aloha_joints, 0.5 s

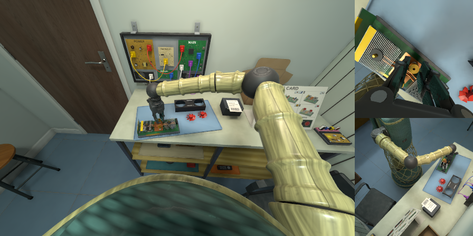R joints 98 -2 72 90 -81 -72 -138, 622 294 71, -1 0 -100, 74 -67 0, 28. Torso joints 716. Camera 126 22 681, 65 18 -74, 27 -96 0
[1.715, -0.043, 1.262, 1.568, -1.412, -1.263, -2.410, 0.25, 0.716]

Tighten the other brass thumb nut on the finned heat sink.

[1.709, -0.043, 1.268, 1.567, -1.418, -1.269, -2.601, 0.17, 0.716]
